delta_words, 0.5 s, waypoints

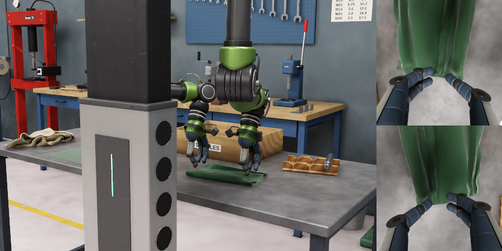R 205 408 1513, 9 99 14, 52 -17 84, 27, tips 0 -22 146, 12 21 146, -12 21 147. L 37 408 1615, 9 99 14, -53 17 -83, 23, tips 0 21 146, 12 -19 146, -12 -19 146. Base. Camera 458, 0 17 99, 100 0 0

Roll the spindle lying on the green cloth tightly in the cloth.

R left 98 down 1 away 21 tipaway 0 open 17t500491500i500508500m500508500 L left 95 up 7 away 25 tipaway 2 cw 2 tipright 1 open 1t500501500i500499500m500500500 B500500500
